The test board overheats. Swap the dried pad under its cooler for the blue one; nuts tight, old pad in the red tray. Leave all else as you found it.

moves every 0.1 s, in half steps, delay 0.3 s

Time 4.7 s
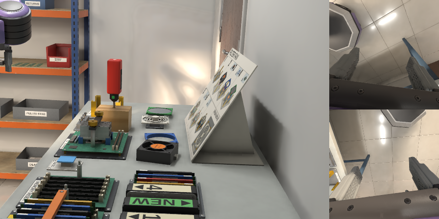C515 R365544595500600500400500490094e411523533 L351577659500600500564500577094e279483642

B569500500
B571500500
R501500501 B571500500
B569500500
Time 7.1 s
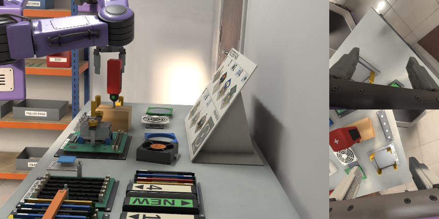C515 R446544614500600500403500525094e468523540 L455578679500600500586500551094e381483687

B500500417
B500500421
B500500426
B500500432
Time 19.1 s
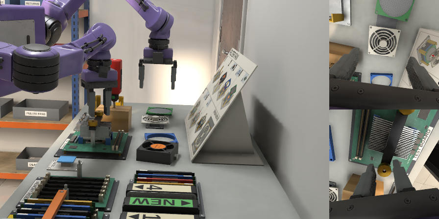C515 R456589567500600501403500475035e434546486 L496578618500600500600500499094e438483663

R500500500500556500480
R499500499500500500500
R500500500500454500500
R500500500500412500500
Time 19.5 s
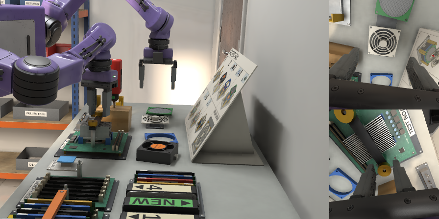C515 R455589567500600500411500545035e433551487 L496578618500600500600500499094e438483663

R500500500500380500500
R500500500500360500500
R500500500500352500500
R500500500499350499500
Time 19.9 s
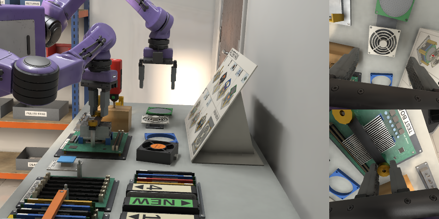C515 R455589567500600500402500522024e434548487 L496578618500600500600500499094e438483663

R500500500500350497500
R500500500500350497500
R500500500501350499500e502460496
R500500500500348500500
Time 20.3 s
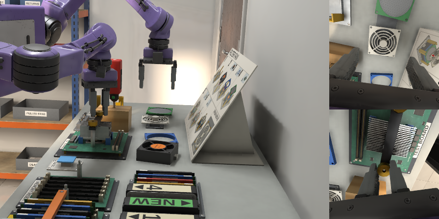C515 R455589567499600500417500445024e435540486 L496578618500600500600500499094e438483663

R500500500500348500500
R500500500500348500500
R500500500500350500500
R500500500500350500500
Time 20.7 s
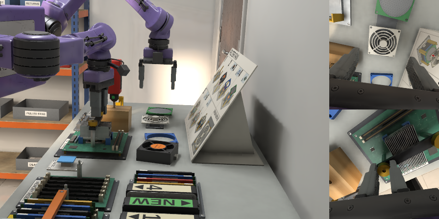C515 R455589567500600500485500401024e435533485 L496578618500600500600500499094e437484663

R500500500500356500500e499472501
R500500500500394500500
hold
hold
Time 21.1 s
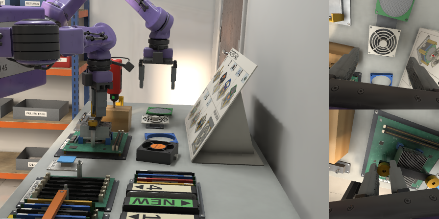C515 R455589567500600500563500422024e435527486 L496578618500600500600500499094e437483663

hold
hold
hold
R500500500500524500511
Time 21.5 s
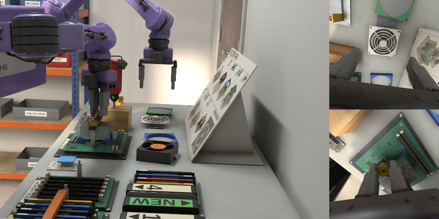C515 R455589566500600500586500449024e435526486 L496578618500600500600500499094e437483663

R500500500500550500500
R500500500500590500500
R500500500500620500500
R500500500500640500500
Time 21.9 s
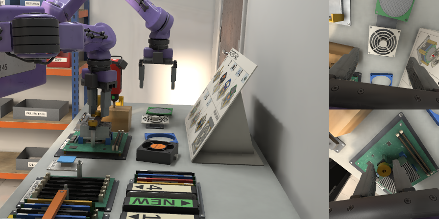C515 R455589567500600500581500442035e435527486 L496578618500600500600500499094e437483663

R500500500500648500500
R500500500500650500500
R500500500500650500500e500544503
R500500500500650500500
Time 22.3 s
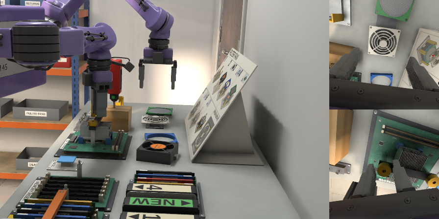C515 R455589567500600500524500403035e435531485 L496578618500600500600500499094e437483663

R500500500500650500500
R500502500499652499500
R500500500499652499500
R500500500500652500500
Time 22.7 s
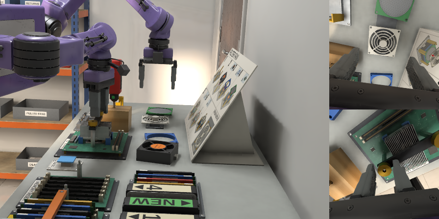C515 R455589567500600501445500417035e435538485 L496578618500600500600500499094e438483663

R500500500500650500500
R500500500500650500500
R499500499500642500500
R499500499500604500500
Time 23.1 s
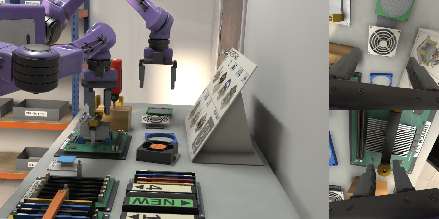C515 R456589567500600500401500485035e434545486 L496578618500600500600500499094e438483663

R500500500500556500480
R500500500500500500500
R500500500500456500500
R500500500500412500500
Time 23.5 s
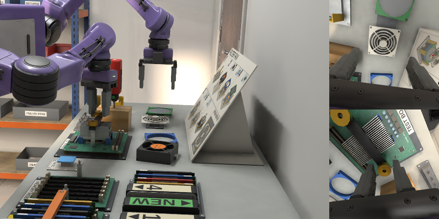C515 R455589567500600500412500547034e433551487 L496578618500600500600500499094e438483663

R500500500500380500500
R500500500500360500500
R500500500500352500500
R500500500500350500500
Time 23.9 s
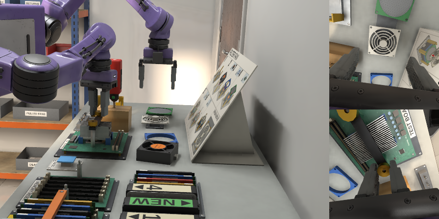C515 R455589567500600500401500513024e434547486 L496578618500600500600500499094e438482663

R500500500499350499500
R500500500499350499500
R500500500499350499500e503464500
R500500500500350500500
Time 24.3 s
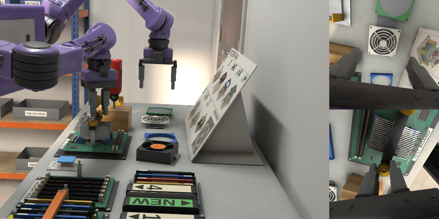C515 R455589567500600500423500436024e435540485 L496578618500600500600500499094e438482663

R500500500500348500500
R500500500500348500500
R500500500500348500500
R500500500500350500500
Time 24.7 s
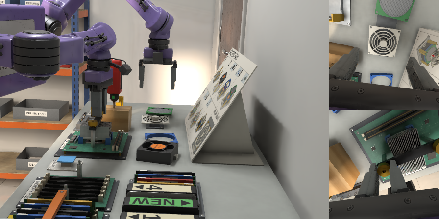C515 R455589567500600500495500400024e435534485 L496578618500600500600500499094e438483663

R500500500500358500500
R500500500500396500500
R500500500500440500500
hold
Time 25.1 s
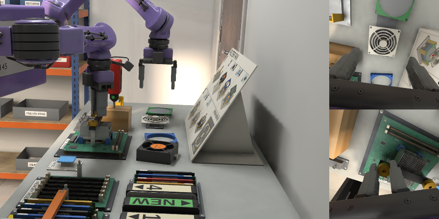C515 R455589567500600500570500429024e435528485 L496578618500600500600500499094e438483663

hold
hold
hold
R500500500500524500511
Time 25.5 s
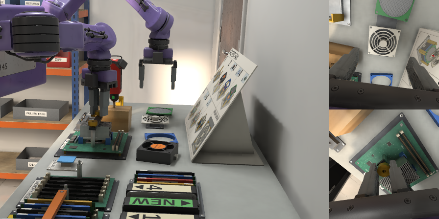C515 R455589567500600500586500450024e435526486 L496578618500600500600500499094e438483663

R500500500500552500500
R500500500500590500500
R500500500500620500500
R500500500500638500500e501538499
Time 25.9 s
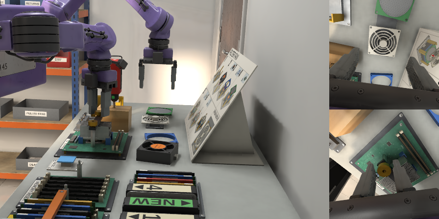C515 R455589567500600500581500442035e435526486 L496578618500600500600500499094e438483663

R500500500500648500500
R500500500500650500500
R500498500500652500500
R500500500500650500500
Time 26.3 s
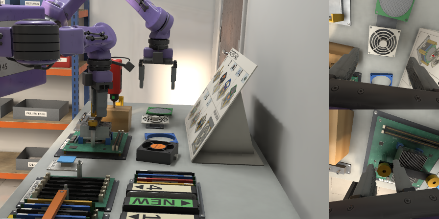C515 R455589567500600500525500403035e435531485 L496578618500600500600500499094e437483663

R499500499500650500500
R499500499500650500500
R500500500500652500500
R500500500499652501500e497546508
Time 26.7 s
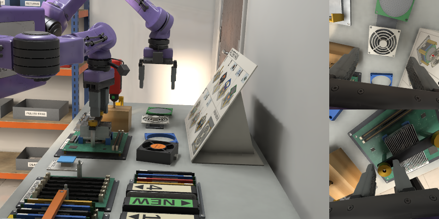C515 R455589567500600500445500417035e435538485 L496578618500600500600500499094e437484663

R500500500499652501500
R500500500499650501500
R500502500500642500500
R500500500500604500500
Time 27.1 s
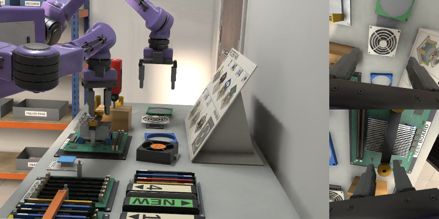C515 R455589567500600500401500485035e434545486 L496578618500600500600500499094e437483663

R500500500500556500480
R500500500500500500500
R500500500500456500500
R500500500500412500500
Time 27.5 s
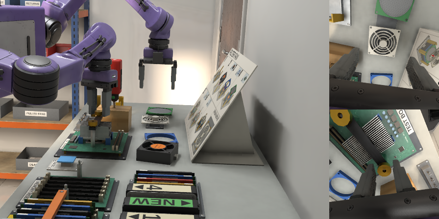C515 R455589567500600500412500547027e434550487 L496578618500600500600500499094e437483663

R500500500500380500500
R500500500500360500500
R500500500500352500500
R500500500499350499500
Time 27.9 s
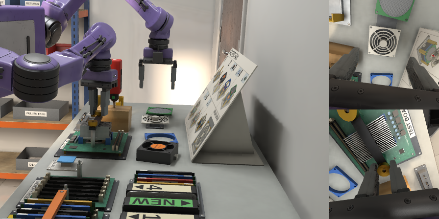C515 R455589567500600500401500513025e434547486 L496578618500600500600500499094e437483663

R500500500500350497500
R500500500501350499500
R500500500500350500500
R500500500500348500500
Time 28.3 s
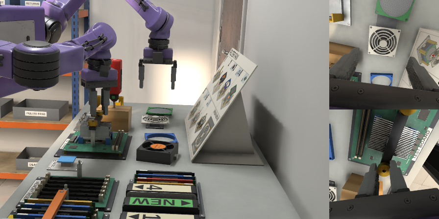C515 R455589567500600500423500436025e435539485 L496578618500600500600500499094e438483663

R500500500500348500500
R500500500500348500500e499466499
R500500500501350499500
R500500500501350499500
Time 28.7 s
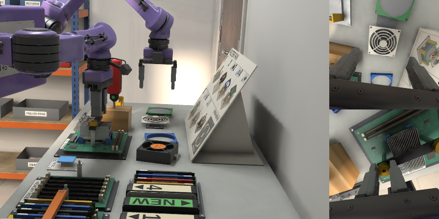C515 R455589567500600500496500400024e435532485 L496578618500600500600500499094e437483663

R500500500501356499500
R500500500500394500500
hold
hold
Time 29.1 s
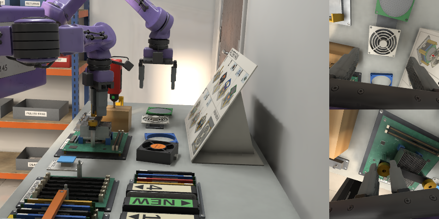C515 R455589567500600500570500429024e435527485 L496578618500600500600500499094e437484663

hold
hold
hold
R500500500500524500511
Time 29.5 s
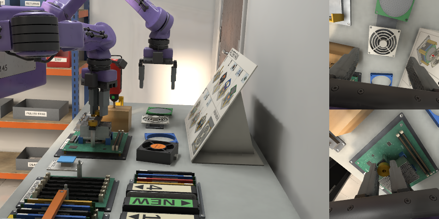C515 R455589567500600500586500450024e435526486 L496578618500600500600500499094e437484663

R500500500500550500500
R500500500500590500500
R500500500500620500500
R500500500500640500500e503536500
R500500500500648500500
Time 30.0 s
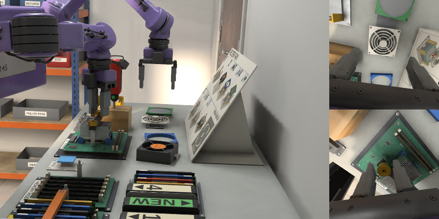C515 R455589567500600500573500432035e435527485 L496578618500600500600500499094e437484663

R500500500500650500500
R501500499500650500500
R500500500500650500500
R500500500500650500500
